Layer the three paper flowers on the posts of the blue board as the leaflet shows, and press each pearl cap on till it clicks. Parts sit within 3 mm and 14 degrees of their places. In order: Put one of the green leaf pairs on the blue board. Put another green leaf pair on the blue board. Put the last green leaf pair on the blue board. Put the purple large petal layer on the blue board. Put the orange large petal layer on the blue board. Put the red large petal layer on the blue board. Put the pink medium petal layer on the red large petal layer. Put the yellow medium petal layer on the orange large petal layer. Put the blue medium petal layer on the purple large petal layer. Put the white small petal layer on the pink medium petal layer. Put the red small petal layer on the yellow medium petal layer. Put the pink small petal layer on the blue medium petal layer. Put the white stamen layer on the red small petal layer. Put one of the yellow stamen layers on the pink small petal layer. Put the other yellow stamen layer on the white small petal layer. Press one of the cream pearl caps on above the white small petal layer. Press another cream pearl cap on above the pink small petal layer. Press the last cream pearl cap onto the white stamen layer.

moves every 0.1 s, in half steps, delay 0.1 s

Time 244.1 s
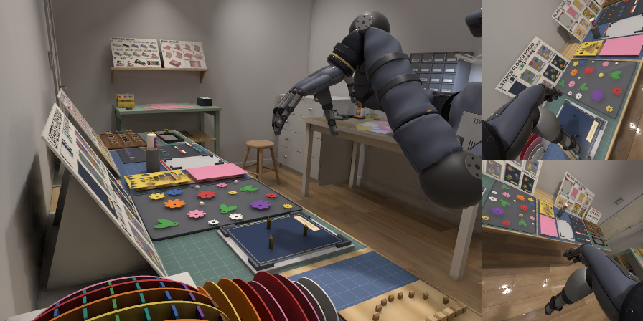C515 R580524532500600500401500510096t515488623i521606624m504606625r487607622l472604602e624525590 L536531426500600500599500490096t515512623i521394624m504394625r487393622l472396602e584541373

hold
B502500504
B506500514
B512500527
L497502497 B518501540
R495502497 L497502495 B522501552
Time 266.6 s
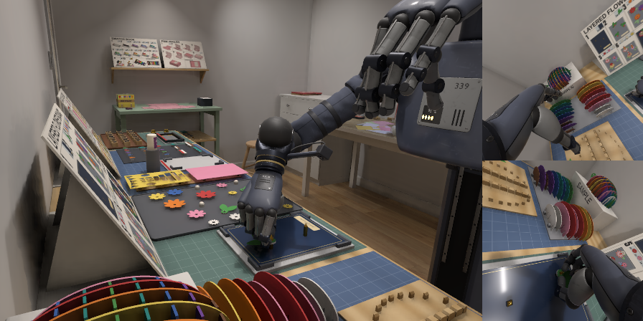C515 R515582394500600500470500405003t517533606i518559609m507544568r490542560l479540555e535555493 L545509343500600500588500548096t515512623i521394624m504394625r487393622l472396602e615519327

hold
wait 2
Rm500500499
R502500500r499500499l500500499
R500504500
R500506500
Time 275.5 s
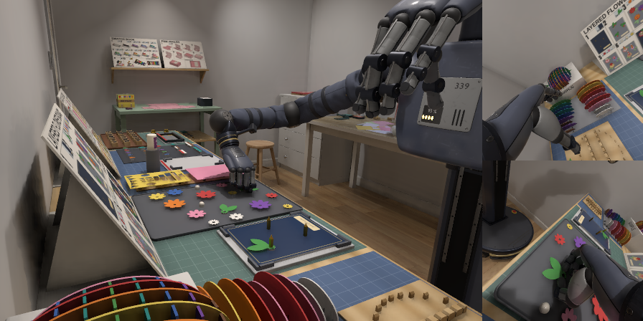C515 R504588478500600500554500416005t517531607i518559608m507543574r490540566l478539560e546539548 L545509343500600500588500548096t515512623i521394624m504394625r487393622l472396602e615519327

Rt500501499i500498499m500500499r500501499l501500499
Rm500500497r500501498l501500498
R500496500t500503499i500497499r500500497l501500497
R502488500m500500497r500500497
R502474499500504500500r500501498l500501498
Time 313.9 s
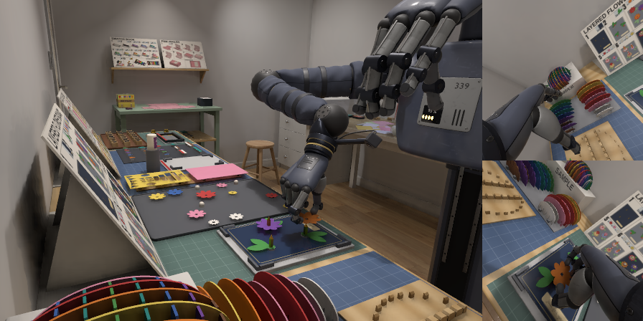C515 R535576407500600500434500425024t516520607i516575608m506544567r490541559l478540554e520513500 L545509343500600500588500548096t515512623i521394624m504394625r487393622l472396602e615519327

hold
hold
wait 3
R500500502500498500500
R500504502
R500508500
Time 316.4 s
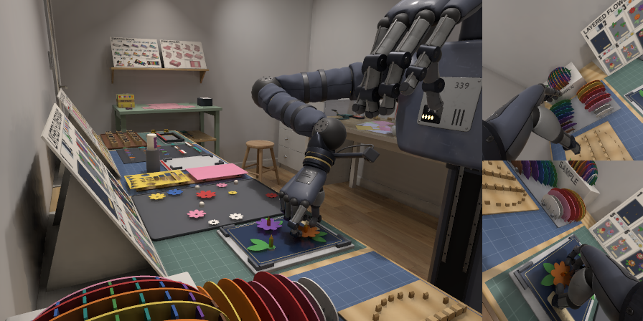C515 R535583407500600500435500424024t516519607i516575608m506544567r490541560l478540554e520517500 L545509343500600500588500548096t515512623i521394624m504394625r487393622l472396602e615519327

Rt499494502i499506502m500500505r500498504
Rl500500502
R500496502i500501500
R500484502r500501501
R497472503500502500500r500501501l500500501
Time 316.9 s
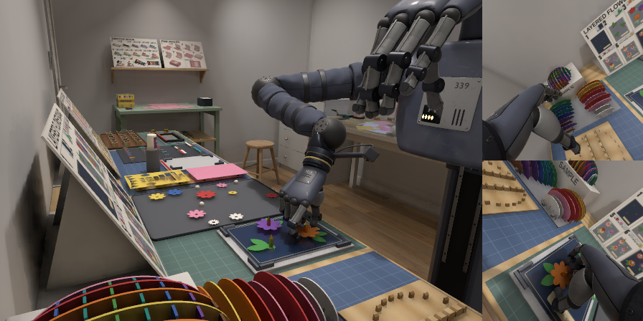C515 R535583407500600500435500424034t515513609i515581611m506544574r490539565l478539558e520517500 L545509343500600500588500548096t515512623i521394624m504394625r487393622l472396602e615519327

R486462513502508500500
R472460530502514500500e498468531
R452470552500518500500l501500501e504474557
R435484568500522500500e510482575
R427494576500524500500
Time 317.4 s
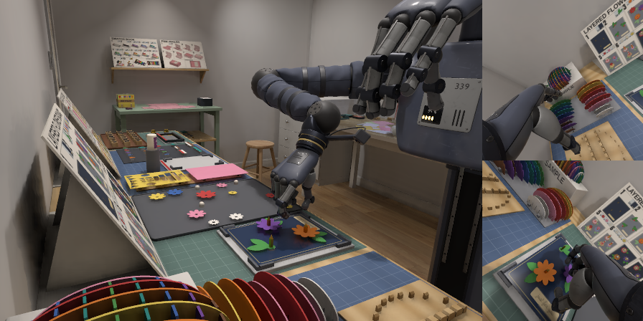C515 R527574416500600500427500432034t515513609i515581611m506544574r490540566l479539559e521510511 L545509342500600500588500548096t515512623i521394624m504394625r487393622l472396602e615519327

R426498578500524500500
R426500578500526500500
R426500578500526500500
R424500578500524500500e525492556
R424500578502524500500e524490552
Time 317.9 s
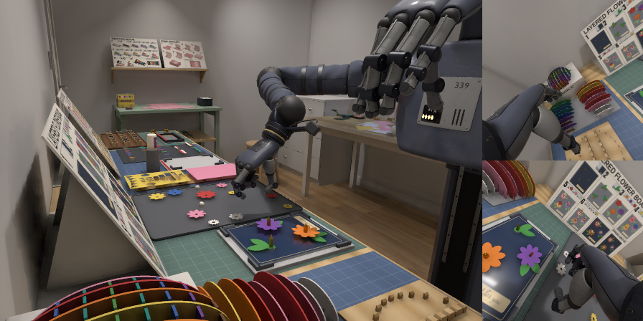C515 R508573435500600500414500450034t515513609i515581611m506544574r490540566l479539560e526510528 L545509343500600500588500548096t515512623i521394624m504394625r487393622l472396602e615519327

R424500580502526500500e523494545
R426500578500526500500e524494543
R426504578500526500500
R432512573500524502500
R446528558500520502500
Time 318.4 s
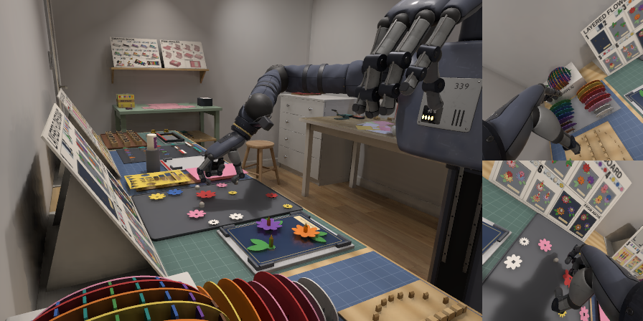C515 R485574459500600500403500474034t515513609i515581611m506544574r490540566l479539560e533509542 L545509343500600500588500548096t515512623i521394624m504394625r487393622l472396602e615519327

R463536540502516500500
R480532520502512500500
R493522504
R498510500500502500500
R500504500
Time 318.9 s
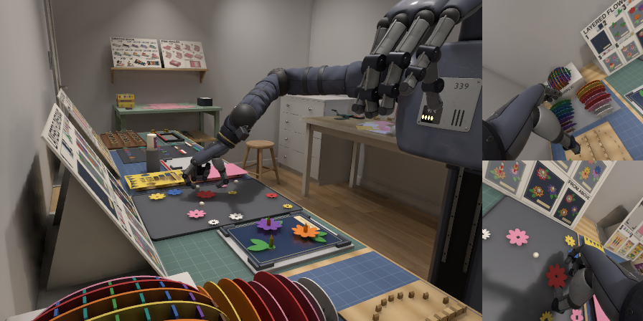C515 R478582466500600500401500485034t515513609i515581611m506544574r490540566l479539560e533511542 L545509343500600500588500548096t515512623i521394624m504394625r487393622l472396602e615519327

hold
hold
hold
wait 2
R502508500
R502516499
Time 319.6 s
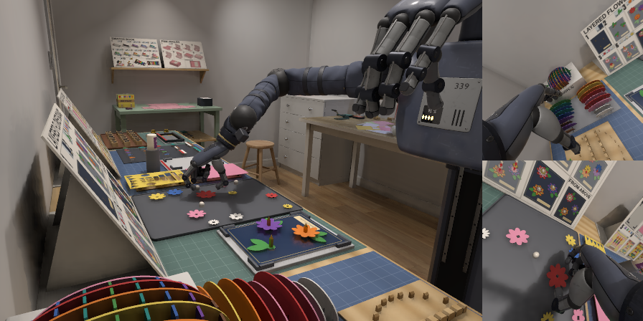C515 R478582466500600500401500485034t515513609i515581611m506544574r490540566l479539560e533512542 L545509343500600500588500548096t515512623i521394624m504394625r487393622l472396602e615519327

R500520498
R500518500
R500514500
R500508500
hold
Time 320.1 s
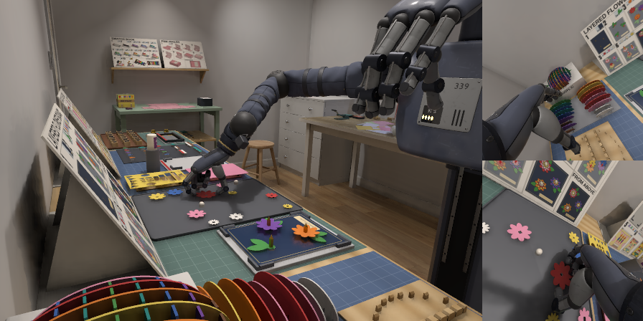C515 R478586466500600500401500485034t515513609i515581611m506544574r490540566l479539560e533513541 L545509343500600500588500548096t515512623i521394624m504394625r487393622l472396602e615519327

hold
Rt501504497i501495497
Rt501505497
Rt501505498i501495498
Rt501505499i501495500
Rt501505500i501495500
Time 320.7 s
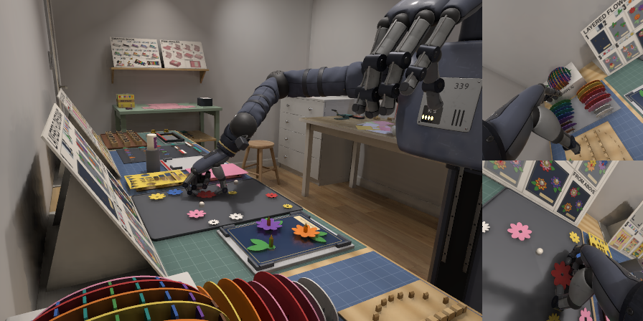C515 R478587466500600500401500485027t516518607i516576608m506544574r490540566l479539560e533513541 L545509343500600500588500548096t515512623i521394624m504394625r487393622l472396602e615519327

Rt500501499i500499499
R500500500t500502499i500498498m500500497r500501498l500500498
R500494500i500498499r500500497
R500482498t500503500i500497500m500500497r500500497l500500497
R503464495500496502500m500500497r500500497e502480507
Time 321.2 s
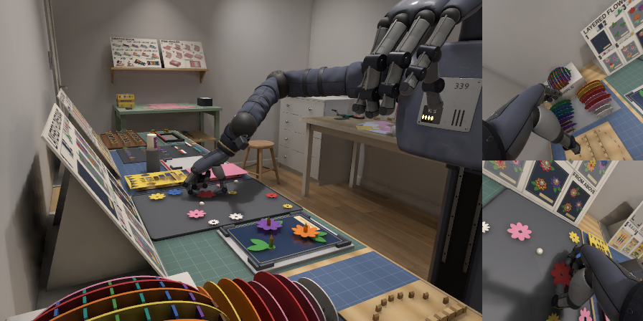C515 R478586466500600500401500485025t516519606i516574607m507544572r490540564l479539558e533513541 L545509343500600500588500548096t515512623i521394624m504394625r487393622l472396602e615519327

R507452487500490502500m500500497r500500497l501500498
R520450464500484500500t500503499m500500497l500501498
R532456440500480498500
R541472420500476500500m500500498r500501498l500501498
R549488405500474500500
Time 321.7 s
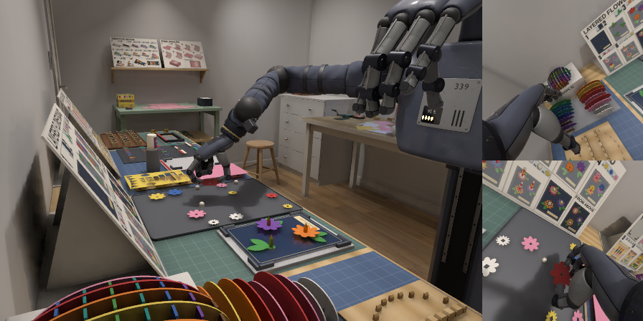C515 R482575458500600500403500474024t516519607i516574608m507544568r490540561l479540555e532509540 L545509343500600500588500548096t515512623i521394624m504394625r487393622l472396602e615519327

R550498401500474500500e468500438
R552500404500476500500e469496434
R552500404500476500500
R552500404500474500500
R550500401500474500500
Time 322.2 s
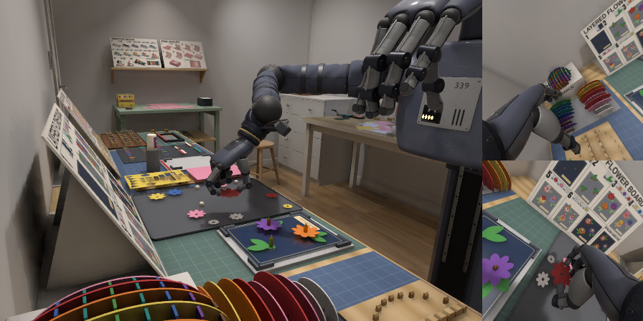C515 R496573432499600500412500452024t516519606i516574608m507544566r490541559l479541554e524509523 L545509343500600500588500548096t515512623i521394624m504394625r487393622l472396602e615519327

R550500401498474500500e482502419
R550500403498474500500e486500418
R549500405500476500500e490498419
R544502416500480500500
R536506433498482500500
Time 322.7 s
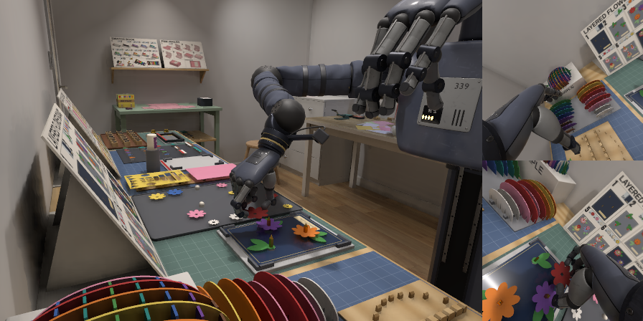C515 R510573405500600501427500432024t516519606i516574608m507544566r490541559l479541554e519510501 L545509343500600500588500548096t515512623i521394624m504394625r487393622l472396602e615519327

R526510455498486500500
R515510475500492500500
R504508491
R500504498498498500500
hold
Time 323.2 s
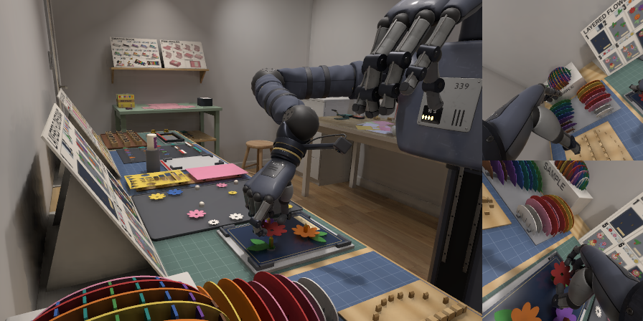C515 R517576394500600500434500424024t516519606i516574608m507544566r490541559l479541554e520512491 L545509343500600500588500548096t515512623i521394624m504394625r487393622l472396602e615519327

hold
R502500500
hold
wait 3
R500502502
R500508502
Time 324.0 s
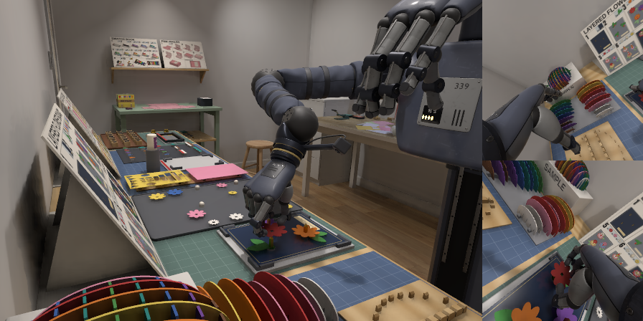C515 R517576394500600500435500424024t516519606i516574608m507544566r490541559l479541554e520512492 L545509343500600500588500548096t515512623i521394624m504394625r487393622l472396602e615519327

R500510502
R500510500
R500510500
R502512500
R502512500
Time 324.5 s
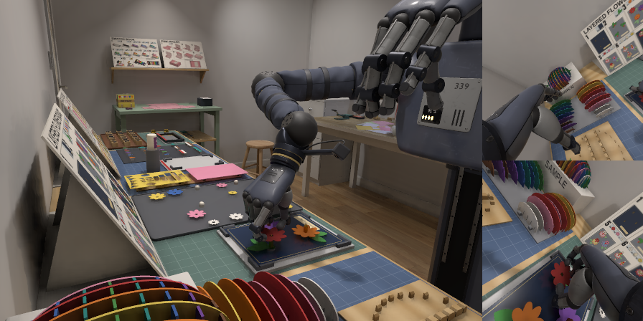C515 R516579394500600500435500424024t516519606i516574608m507544566r490541559l479541554e520514491 L545509343500600500588500548096t515512623i521394624m504394625r487393622l472396602e615519327

R500512500
R500512500
R500510500
R500510500
R500510500
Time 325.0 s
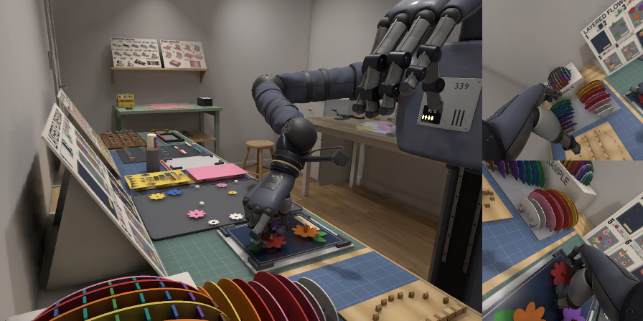C515 R517582394500600500435500424024t516520606i516574608m507544566r490541559l479541554e520516491 L545509343500600500588500548096t515512623i521394624m504394625r487393622l472396602e615519327

R500506502
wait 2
Ri501496499r500501500
Rt500501500i500498499m500500501r500501501l500500501
Rt500497502i500502501m500500504r500500502l501498503
Rt499494503i499506503m500500506r500497504
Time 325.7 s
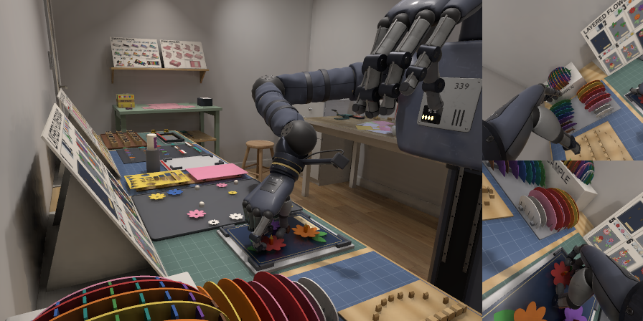C515 R516583394500600500435500424024t516520606i516574608m507544567r490541559l479541554e520516491 L545509343500600500588500548096t515512623i521394624m504394625r487393622l472396602e615519327

Rt499494503m500500506r500497504l500499502
Ri499505502r500499503l500500502
Rl500500502
R500492500r500501501e499488496
R500480500i500499500r500501501l500500502
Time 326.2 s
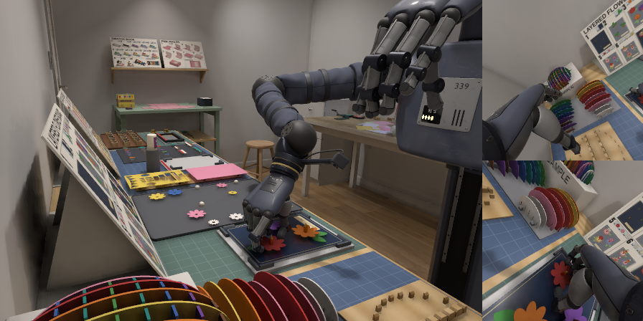C515 R516583394500600500435500424034t515513610i515581611m507543574r491539564l479539558e520516491 L545509343500600500588500548096t515512623i521394624m504394625r487393622l472396602e615519327

R492464508500502500500i500499500
R480456520500506500500t501502497i501497496r499501501
R461464540500510500500t500502500i500498500
R441478559500514500500t500501499i500499498
R428488570500516500500t500502500i500499500e503488561
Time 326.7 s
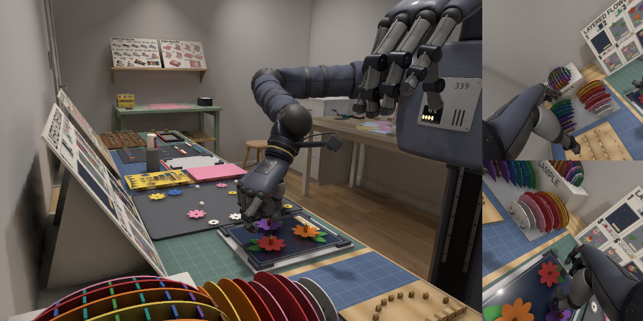C515 R512575399500600500432500427031t516515608i516578609m507544574r490540566l479539560e519511496 L545509343500600500588500548096t515512623i521394624m504394625r487393622l472396602e615519327

R423496575500516500500t500503498i500497498m500500498r500500498l500500498e505486559
R422500577500516500500t500500499i500501500m500500501r501500500l501500500
R424500578500516500500t500502500i500498500m500500499r500500499l501500499
R425504576502516500500t500500499i500500499m500500501r500500501l500500501
R423508573502516500500
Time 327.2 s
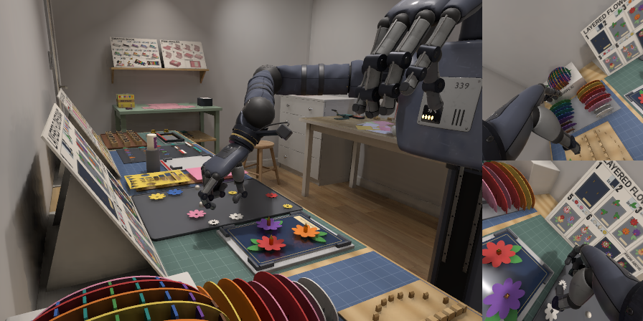C515 R489573421500600500420500440028t515517608i516577609m507544573r490540565l479539559e522509516 L545509343500600500588500548096t515512623i521394624m504394625r487393622l472396602e615519327

R436520564500516500500e508504527
R453534548500514500500e506506518
R472536528500508502500
R489530512500506502500
R497516503
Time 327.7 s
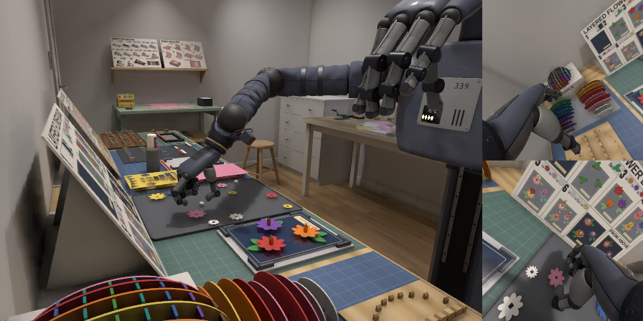C515 R475581434500600500414500449028t516517607i516577607m507544574r490540566l478539560e523512520 L545509343500600500588500548096t515512623i521394624m504394625r487393622l472396602e615519327

R500506500
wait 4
R500500500
hold
hold
R500508500
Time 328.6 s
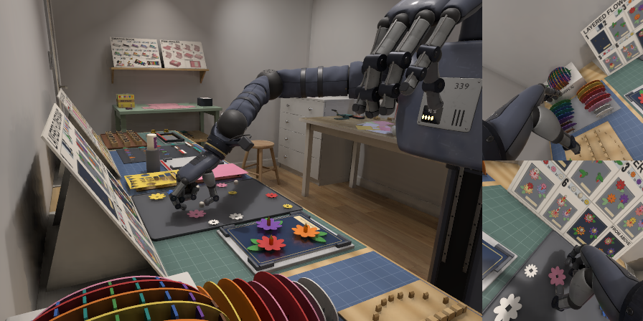C515 R475582434500600500413499450028t516517607i516577607m507544574r490540566l478539560e523512520 L545509343500600500588500548096t515512623i521394624m504394625r487393622l472396602e615519327

R502518500
R502520500
R500518500
R500512500
R500508500
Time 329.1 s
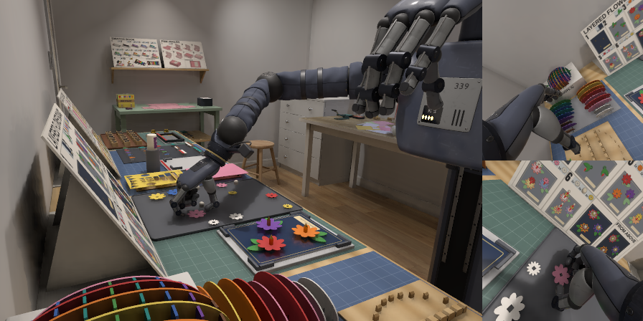C515 R475587434500600500413500450028t516517607i516577607m507544574r490540566l478539560e523514520 L545509343500600500588500548096t515512623i521394624m504394625r487393622l472396602e615519327

hold
hold
Rt501504500i501496500
Rt501505500i501495500
hold
Rt500503500i500495500
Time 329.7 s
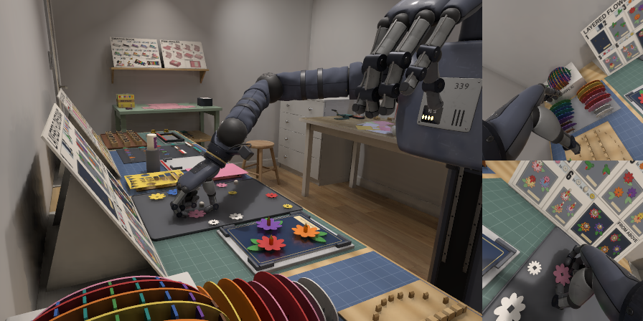C515 R475587434500600500413500450022t516521607i517573607m507544574r490540566l478539560e523515519 L545509343500600500588500548096t515512623i521394624m504394625r487393622l472396602e615519327

Rt500502500i500495500
Rt500499500i499500500
Ri500499499m500500499r500500499l501500499
Rt500501499i500498499m500500497r500500497l501500497
Rt500502499i500496499
R500494500t500503499m500500497r500500497l501500497
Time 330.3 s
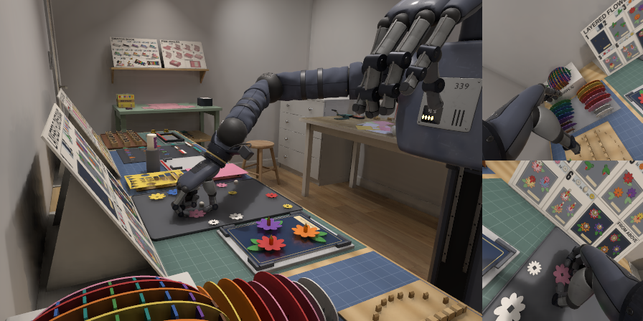C515 R475587434500600500413499450020t516521606i517570607m507544573r490540565l479539559e523515519 L545509343500600500588500548096t515512623i521394624m504394625r487393622l472396602e615519327

R500484500500498498500m500500497r500500497l500500498
R503470497500494500500i500496499m500500497l500501498
R508458494500490500500m500500497r500501498l500501498
R520450480500482500500
R536450464500476500500e497474495
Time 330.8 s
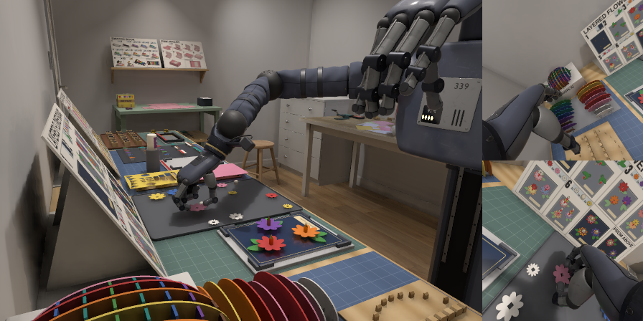C515 R476581434500600500415500447019t517523606i517569608m507544568r490540560l479540555e523512521 L545509343500600500588500548096t515512623i521394624m504394625r487393622l472396602e615519327

R551466447500472500500r500501499e494476484
R562484437500470500500
R566494434500470498500
R565496432500470500500
R567500433500470500500
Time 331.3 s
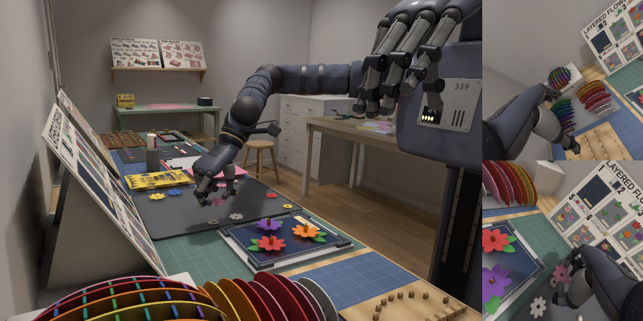C515 R490573419500600500432500426019t517523606i517569608m507544567r490541559l479540554e521508515 L545509343500600500588500548096t515512623i521394624m504394625r487393622l472396602e615519327

R567500433500470500500e492500452
R566500434500470500500e493498449
R566502436500470500500e495502449
R558506445499474498500e496502451
R547508454499478498500e498502460
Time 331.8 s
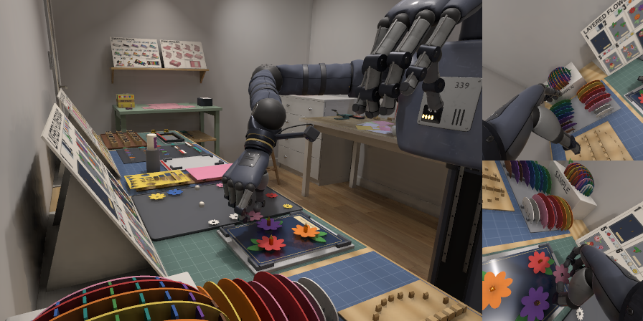C515 R510573399500600500459500409019t517523606i517569608m507544567r490541559l479540554e519509499 L545509343500600500588500548096t515512623i521394624m504394625r487393622l472396602e615519327

R531510469500484500500e499506471
R517508482500492500500e500506484
R508508494498496500500
hold
hold
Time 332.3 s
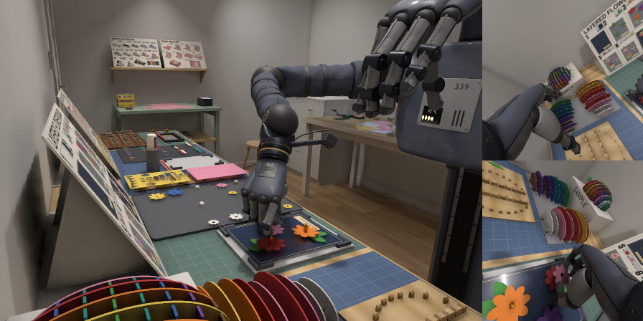C515 R516576393500600500469500405019t517523606i517569608m507544567r490541559l479540554e519510495 L545509343500600500588500548096t515512623i521394624m504394625r487393622l472396602e615519327

hold
R500500500
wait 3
R498502500
R498506501
R500510502
R500510500
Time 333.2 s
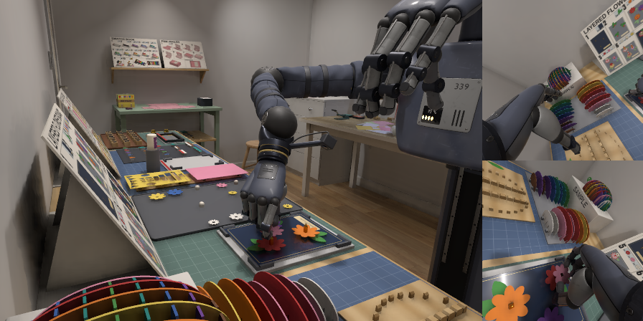C515 R516577393500600500468500405019t517523606i517569608m507544567r490541559l479540554e519511495 L545509343500600500588500548096t515512623i521394624m504394625r487393622l472396602e615519327

R500510500
R500510500
R500512500
R500512500
R500510500
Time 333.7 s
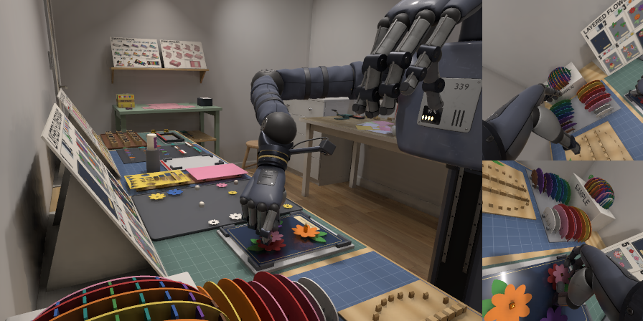C515 R516580394500600500468500405019t517523606i517569608m507544567r490541559l479540554e519512495 L545509343500600500588500548096t515512623i521394624m504394625r487393622l472396602e615519327

R500510500
R500510500
hold
R502502500
hold
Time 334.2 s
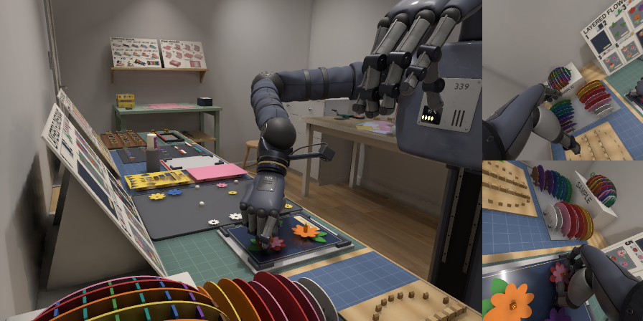C515 R516582394500600500468500405019t517523606i517569608m507544567r490541559l479540554e520514495 L545509343500600500588500548096t515512623i521394624m504394625r487393622l472396602e615519327

hold
hold
Rt500501500i501497499
Ri500499500
Rt500499500i500501500
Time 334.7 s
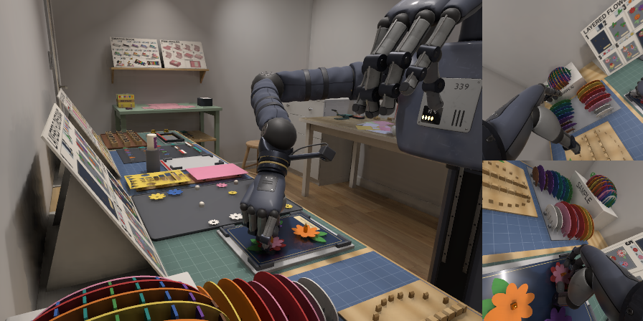C515 R516582394500600500468500405019t517523607i517569608m507544567r490541559l479540554e520514495 L545509343500600500588500548096t515512623i521394624m504394625r487393622l472396602e615519327

Rt500497500i500503500
Rt499495500i499504500
Rt499494500i499506500m500500501r500500501l500500501
Rt498497500i499505500m500500504r500499503l500499502
Rt499498500i499504500m500500505r500498503l500498503
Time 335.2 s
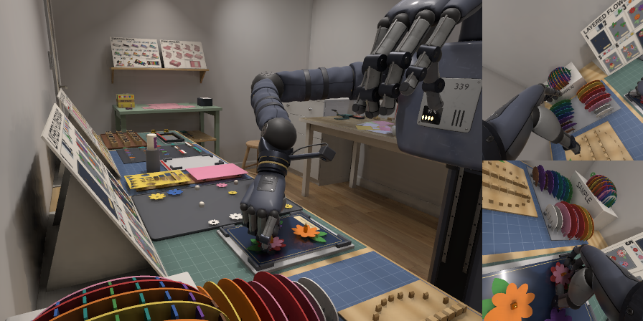C515 R516582394500600500468500405026t516517607i516575608m507544567r490541560l479540554e520514495 L545509343500600500588500548096t515512623i521394624m504394625r487393622l472396602e615519327

R500498500t501499500i500503500m500500505r500498503
R498488500r500500502l500500502
R497476503t501500500m500500502r500500502l501500502
R489466512i500499500r500500502
R475462525
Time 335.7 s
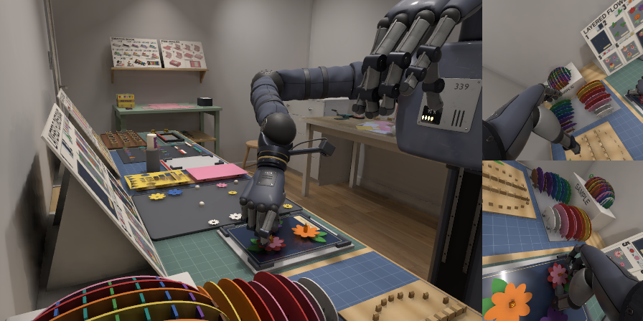C515 R515578395500600500468500405029t516516607i516578608m507543574r491540564l479538558e519512497 L545509343500600500588500548096t515512623i521394624m504394625r487393622l472396602e615519327

R456470542r500501501l500501501
R439482559m500500501r500501501e503480552
R429492566
R426498570502498500500
R428500570
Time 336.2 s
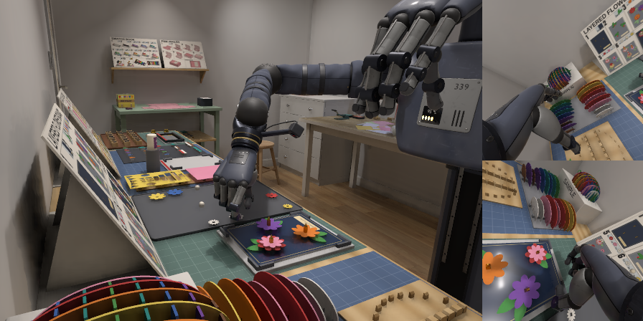C515 R500573408500600500469500405029t516517607i516577608m507543574r491540566l479539559e520508507 L545509343500600500588500548096t515512623i521394624m504394625r487393622l472396602e615519327

R429500568
R429500568
R428500570e509506531
R428500570500498500500e510506527
R428500570e507508520
